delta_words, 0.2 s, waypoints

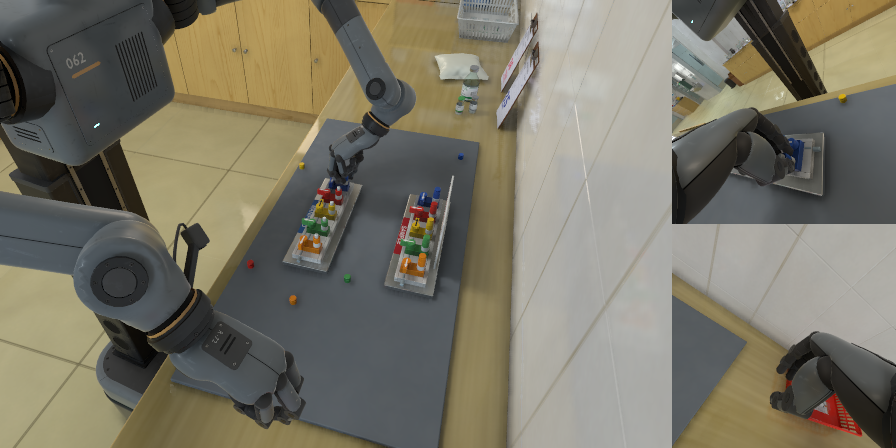R -83 504 248, 1 100 0, 93 -1 -37, 28, tips 17 24 123, 25 68 125, 6 69 124, -13 40 67. L 24 681 887, 0 100 -1, 95 1 32, 4, tips 17 -37 123, 24 -57 124, 6 -58 124, -14 -43 56. Base. Camera 755, 0 69 72, 100 0 0

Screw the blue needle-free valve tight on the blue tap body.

R right 0 tipaway 0 open 1t500500500i500500500m500500500r500500500 L right 1 up 1 near 2 tipaway 1 cw 16 close 4t503472487i499514494m500513493r500500500 B500500500
